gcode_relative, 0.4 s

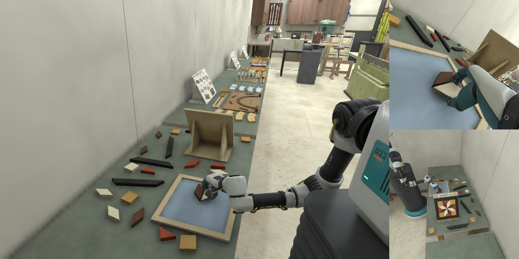R 370 -441 39, 12 -28 -95, 40 -86 31, 36, tips 15 21 124, 24 72 125, 6 72 125, -10 43 56, -22 42 51. Base. Camera 482 371 745, -5 -90 -43, -100 4 1

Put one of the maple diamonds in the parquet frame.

G91 G1 X0.4 Y0.5 Z-0.4 A0.0 B0.0 C0.0 S45.1
M100 (thumb) -0.4 -15.6 2.2
M100 (index) 0.4 9.7 0.8
M100 (middle) 0.2 10.7 2.1
